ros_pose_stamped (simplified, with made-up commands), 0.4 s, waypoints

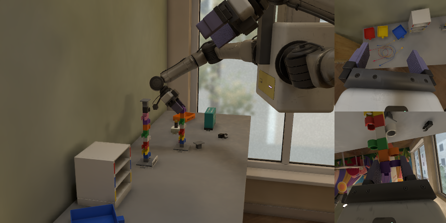R 370 -516 204, -69 17 -71, -23 -97 0, 47. L 325 388 607, 76 -16 -63, -40 -88 -26, 94. Base. Camera 419 1217 643, 1 -97 -25, -100 -1 0
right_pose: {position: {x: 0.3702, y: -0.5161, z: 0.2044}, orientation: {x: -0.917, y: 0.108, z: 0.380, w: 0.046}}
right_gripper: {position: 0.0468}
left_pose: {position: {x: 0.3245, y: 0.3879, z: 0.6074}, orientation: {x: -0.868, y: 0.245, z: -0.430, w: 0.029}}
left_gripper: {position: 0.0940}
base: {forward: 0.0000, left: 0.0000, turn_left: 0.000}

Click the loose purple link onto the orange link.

right_pose: {position: {x: 0.3664, y: -0.5146, z: 0.1914}, orientation: {x: -0.922, y: 0.112, z: 0.368, w: 0.037}}
right_gripper: {position: 0.0390}
base: {forward: 0.0001, left: 0.0002, turn_left: 0.000}
